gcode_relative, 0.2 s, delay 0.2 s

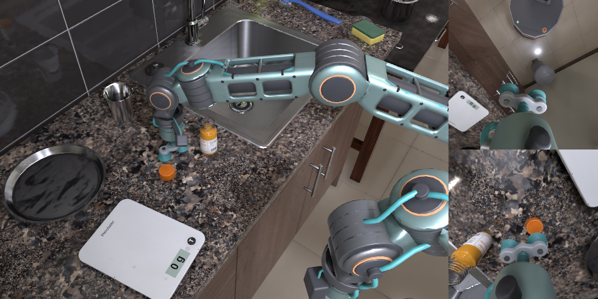R 700 -457 969, 1 0 -100, 88 48 1, 40. L 488 -10 1097, 0 0 -100, 0 100 0, 40. Camera 682 198 1699, -10 -66 -75, -99 15 0

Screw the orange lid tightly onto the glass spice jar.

T1 G91 G1 X0.8 Y0.4 Z-0.1 A0.2 B0.2 C-0.5 S40.0
